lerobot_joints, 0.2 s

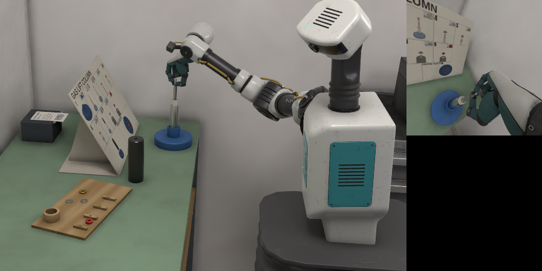R joints 40 66 76 38 -86 31, 451 -708 1014, 0 0 -100, 64 -77 0, 8, tips 18 31 106, 18 62 108, 6 45 62, -10 43 56, -22 42 51. Torso joints 271. Base. Camera 282 1217 1692, 3 -91 -41, -100 -6 5
{"j1.pos": 39.9, "j2.pos": 66.2, "j3.pos": 75.9, "j4.pos": 37.8, "j5.pos": -86.2, "j6.pos": 31.2, "grip.pos": 8, "thumb_x.pos": 18.2, "thumb_y.pos": 30.9, "thumb_z.pos": 106.3, "index_x.pos": 18.3, "index_y.pos": 62.3, "index_z.pos": 107.6, "middle_x.pos": 6.3, "middle_y.pos": 45.0, "middle_z.pos": 62.3, "ring_x.pos": -9.7, "ring_y.pos": 42.6, "ring_z.pos": 55.9, "little_x.pos": -21.8, "little_y.pos": 41.6, "little_z.pos": 50.9, "t1.pos": 271.4, "forward.pos": 0.0, "left.pos": 0.0, "turn_left.pos": 0.0}

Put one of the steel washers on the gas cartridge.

{"j1.pos": 39.9, "j2.pos": 66.2, "j3.pos": 75.9, "j4.pos": 37.8, "j5.pos": -86.3, "j6.pos": 31.2, "grip.pos": 15, "thumb_x.pos": 17.1, "thumb_y.pos": 26.3, "thumb_z.pos": 107.3, "index_x.pos": 17.5, "index_y.pos": 66.3, "index_z.pos": 107.6, "middle_x.pos": 6.3, "middle_y.pos": 45.1, "middle_z.pos": 62.2, "ring_x.pos": -10.0, "ring_y.pos": 42.0, "ring_z.pos": 56.4, "little_x.pos": -21.3, "little_y.pos": 41.1, "little_z.pos": 51.3, "t1.pos": 271.4, "forward.pos": 0.0, "left.pos": 0.0, "turn_left.pos": 0.0}
